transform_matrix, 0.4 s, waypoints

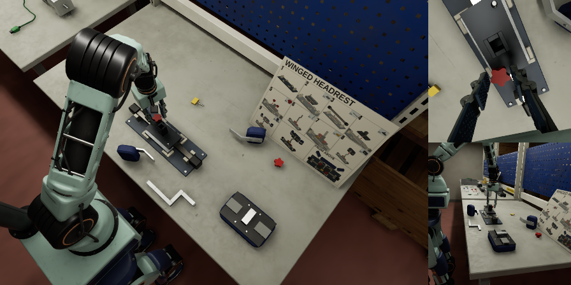R 422 206 934, 0 1 -100, -98 20 1, 41. Base. Camera 165 -324 1830, 33 30 -90, 68 -73 0
matrix: -0.205 -0.979 -0.004 0.422 -0.979 0.205 0.006 0.206 -0.006 0.005 -1.000 0.934; gripper: 0.041
base: 0.000 0.000 0.000

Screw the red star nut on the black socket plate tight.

matrix: 0.566 -0.824 -0.008 0.422 -0.824 -0.566 0.012 0.205 -0.015 0.000 -1.000 0.934; gripper: 0.029
